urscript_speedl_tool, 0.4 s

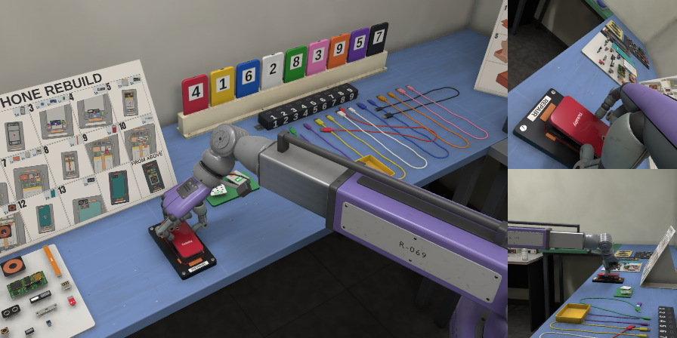R -122 817 773, -6 100 -1, -85 -6 -52, 18, tips 17 21 105, 17 76 106, 7 32 71, -8 28 66, -17 31 57. Base. Camera 851, 2 63 78, 100 -3 0

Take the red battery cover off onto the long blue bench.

speedl(in_tool([-0.001, 0.001, -0.010, 0.10, 0.05, 0.00]), a=5)
rq_move(247)
set_thumb([0.000, 0.000, 0.000])
set_index([0.000, 0.000, 0.000])
set_middle([0.000, 0.002, -0.001])
set_ring([0.000, 0.002, -0.005])
set_little([0.000, 0.000, 0.000])
set_base([0.000, 0.000, 0.000])
